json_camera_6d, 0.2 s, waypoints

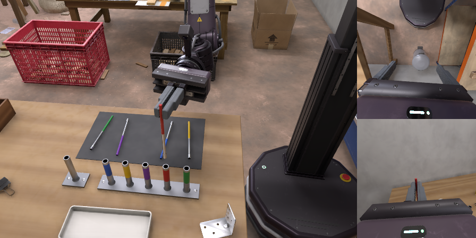R -28 -16 501, -36 62 -70, -93 -22 28, 5. L 466 66 484, 2 74 67, 98 11 -15, 110. Camera 558, -2 -74 -67
{"right": {"position": [-0.028, -0.016, 0.501], "rotation": [-0.016, -0.752, -0.659, -0.934, -0.223, 0.278], "gripper": 0.005}, "left": {"position": [0.466, 0.066, 0.484], "rotation": [0.186, -0.661, 0.727, 0.982, 0.109, -0.152], "gripper": 0.110}}

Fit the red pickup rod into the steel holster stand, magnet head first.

{"right": {"position": [-0.027, -0.012, 0.504], "rotation": [-0.018, -0.752, -0.659, -0.935, -0.221, 0.278], "gripper": 0.000}, "left": {"position": [0.466, 0.066, 0.484], "rotation": [0.186, -0.661, 0.727, 0.982, 0.109, -0.152], "gripper": 0.110}}
